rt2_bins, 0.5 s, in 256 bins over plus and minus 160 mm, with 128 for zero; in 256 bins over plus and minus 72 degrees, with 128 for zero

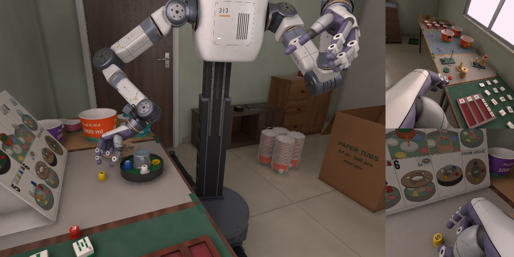R 390 -479 814, 51 -23 -83, -42 -91 0, 18, tips 15 24 124, 15 70 126, 6 44 74, -10 40 66, -22 39 60. L 625 17 1184, 11 -73 -67, -98 -19 5, 96, tips 15 12 123, 21 -106 124, 4 -106 125, -13 -107 122, -28 -104 102. Base. Camera 1078 -285 1200, -92 13 -36, 13 99 3

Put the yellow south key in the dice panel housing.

0 138 120 105 128 128 128 230 128 132 128 128 121 128 128 128 128 128 128 128 128 128 128 128 128 128 128 128 128 0 128 128 128 128 128 128 128 128 128 128 128 128 128 128 128 128 128 128
